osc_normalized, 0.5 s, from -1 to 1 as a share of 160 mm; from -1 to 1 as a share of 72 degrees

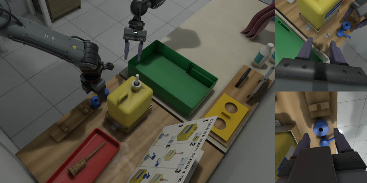R 349 -242 67, 0 0 -100, -98 -18 0, 66. L 347 -32 168, 44 -48 -76, -74 -67 0, 45. Base. Camera 849 -504 887, -40 42 -82, 65 75 7

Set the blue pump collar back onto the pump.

[0.005, 0.003, -0.153, 0.000, 0.000, 0.000, -0.40, 0.000, 0.000, 0.000, 0.000, 0.000, 0.000, 0.03, 0.000, 0.000, 0.000]
